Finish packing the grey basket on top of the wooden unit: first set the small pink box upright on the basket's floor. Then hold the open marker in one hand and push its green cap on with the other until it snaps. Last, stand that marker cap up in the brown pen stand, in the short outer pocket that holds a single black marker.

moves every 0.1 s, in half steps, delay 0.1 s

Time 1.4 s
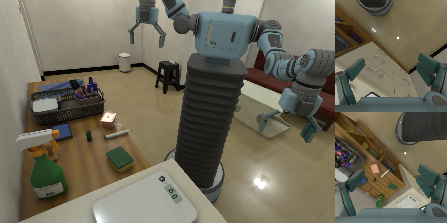C530 R481534458500600500598500478120e478456514 L599576365500600500598500479120e612536421

hold
R503500499
R508504493496506496500
R520508481490514488500
R534510468485522481500
R547512454478530471500
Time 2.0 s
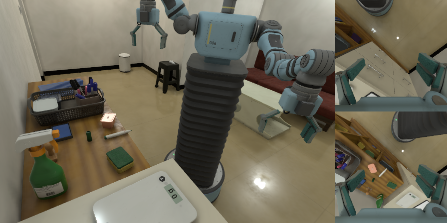C530 R486536453507600493595491469120e478456513 L599576365500600500598500479120e612536421

R557510443474542463500
R562502433471552455500
R566490421469564445500
R558478415472574435500
R542466409475584425500
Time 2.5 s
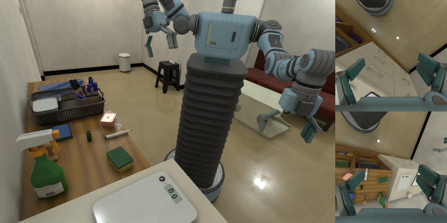C530 R502536434535584458553445435120e472461511 L599576364500600500598500479120e612536421

R521458408477592415500
R492454411481598408500
R459458420483606403500
R421462434485614395500
R368456451480624383500
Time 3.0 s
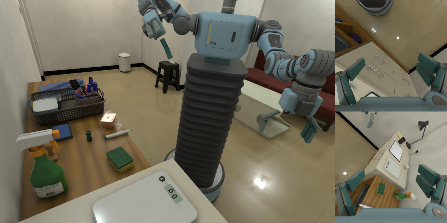C530 R499526413530546416445437445120e465469511 L599576364500600500598500479120e612536421

R292438473465642358500
R234436516449652337500
R230480563439648325500
R277550595439638325500
R352614601446628333500
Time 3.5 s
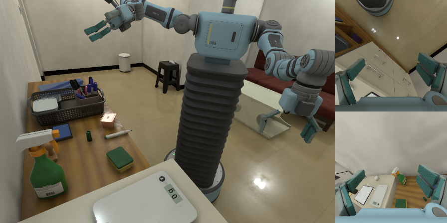C530 R439516416451525417447567552120e453495521 L599576365500600500598500479120e612536421

R429648590459616344500e495616479
R486646569476600363500e503612466
R518620545491578393500e510608449
R527590522501558420500
R533568505507540441500
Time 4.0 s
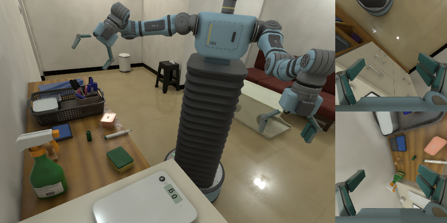C530 R427549432455576453581556514120e451527516 L599576364500600500598500479120e612536421

R541552494508526453500
R544540488511518461500
R542528487511512470500
R537518489507506477500
R526510493505504485500
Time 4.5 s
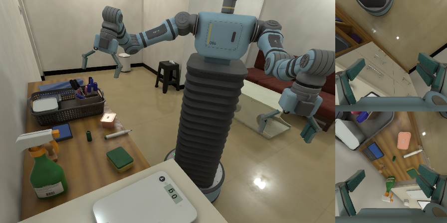C530 R437561430481592466598520499120e457542499 L599577364500600500598500479120e612536421

hold
hold
hold
R502500501
hold
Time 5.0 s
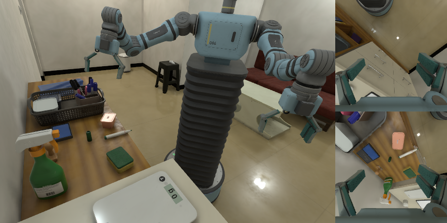C530 R440562429485593468599515498120e458544495 L599576365500600500598500479120e612536421

R500502500 L502502501
R500510500e499510502 L500512500e500512500
R500522500e500524500 L500524500e500524500
R500536500e500536500 L500536500e500536500
R500544500e498542504 L500544500e500544500
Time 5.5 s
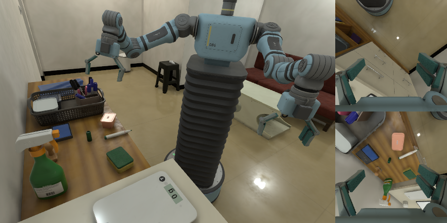C530 R440566429485593468599515499120e458547496 L599580365500600500598500479120e612538421

R500548500e500544504 L500550500e499546502
R500544500e499542502 L500544500e500544500
R500540500e500540500 L500538500e500540500
R502538501e500538500 L500536500e500538500
R502536501e500538500 L500536500e500538500
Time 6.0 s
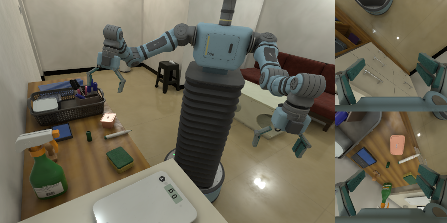C530 R440578429485593468599515499120e458558496 L599593364500600500598500479120e612550421

R500538500e500538500 L502538501e500540500
R500534500e500536500 L500534500e500538500
R500536500e499536502 L500536500e500538500
R500538500e499538502 L500538500e500538500
R500538500e499538502 L502538501e500538500
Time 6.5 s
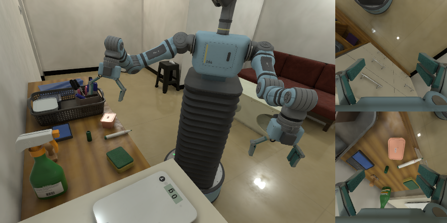C530 R440589429485593468599515499120e458569496 L599604365500600500598500479120e612561421

R502534501e500534500 L500534500e500536500
R502532501e498534499 L500532500e500536500
R499534502e498536499 L500534500e500536500
R499536502e498538499 L500536500e500538500
R500530500e499536497 L500532500e501536498
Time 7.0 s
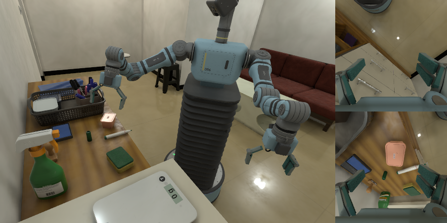C530 R440599429485593468599515499120e458579496 L599613365500600500598500479120e612571421

R500522500e499530493 L500522500e501530498
L502508501
hold
R502500501
hold
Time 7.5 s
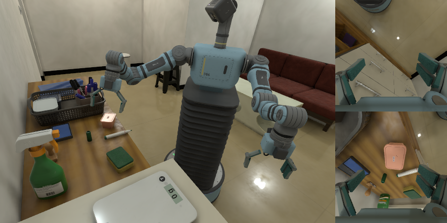C530 R440602429485593468599515499120e458585495 L599617365500600500598500479120e612577421

hold
R501524498500498500460
R503548499500498500460
R503552499498500499460
R502544501498500499468
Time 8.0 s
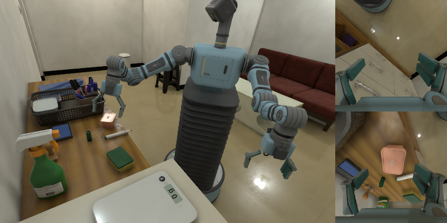C530 R440609429485594468599515499099e459587497 L600617365500600500598500479120e612577421

R502526501
hold
hold
R502500501500500500478
hold
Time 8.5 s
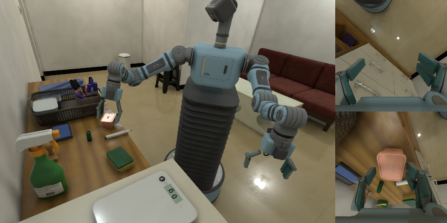C530 R440614429486593467599515499068e459589500 L600617365500600500598500479120e612577421

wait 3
R500500500500500500496
hold
hold
R487480503500502500500
R472458506497506501500 L500500500
R455434509493512501500
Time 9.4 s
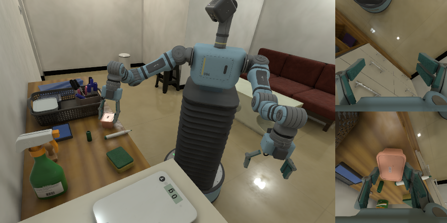C530 R439611430485593467599515498057e458586500 L599617365500600500598500479120e612577421

R442416514489516504500
R434402516487518503500
R429396516487520503500
R429396514488520505500
R430400515488522505500
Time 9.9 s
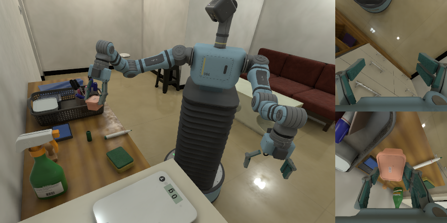C530 R422586434480590461597514482057e453572497 L599617365500600500598500479120e612577421

R429416516490524506500
R429438518495526506500
R429484521503532504500
R428526525508538502500
R421550524513540502500
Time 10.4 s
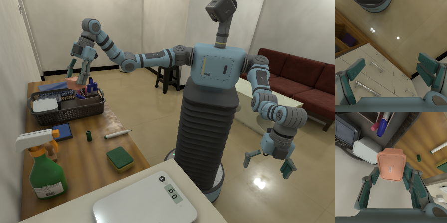C530 R404571439471588462591513461057e454563488 L599617365500600500598500479120e612577421

R418556522517538502500
R432544516515530501500
R456524507512518504500
R479508503508508506500
hold
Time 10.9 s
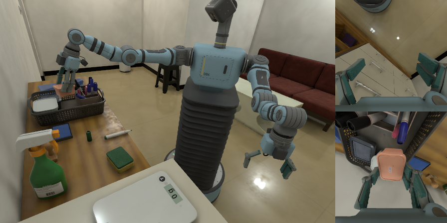C530 R386584444465592481577517439057e457550480 L599617364500600500598500479120e612577421

hold
hold
R495516511502508501500
R489530522505516503500
R486538529508520502500
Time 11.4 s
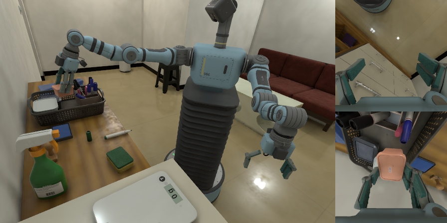C530 R385585445462591485575520437057e457551480 L599617365500600500598500479120e612577421

R488542530510520503500
R492546525508520502500
R497550516504520500500
R505550498497516496500
R514548485494510495500
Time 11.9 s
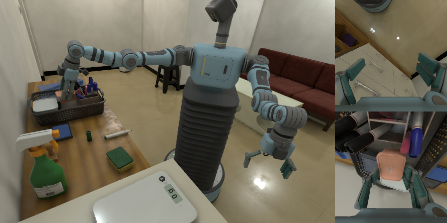C530 R382597451460592498561525425057e457557480 L599617365500600500598500479120e612577421

R518546478490506493500
R518542478490506493500
R515536483491504496500
R510526489493502496500
R505518494
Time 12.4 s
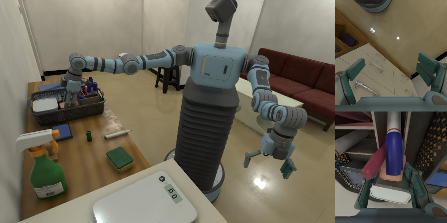C530 R386610446464593494557517419057e458565480 L599617365500600500598500479120e612577421

R504514497498500499510
R502510501500500500507
hold
hold
R500498500
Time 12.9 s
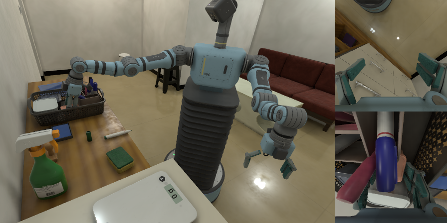C530 R387613445465593493557515419065e458566480 L599617365500600500598500479120e612577421

hold
hold
R502478496
R505452494498502499500
R517428484497502496500
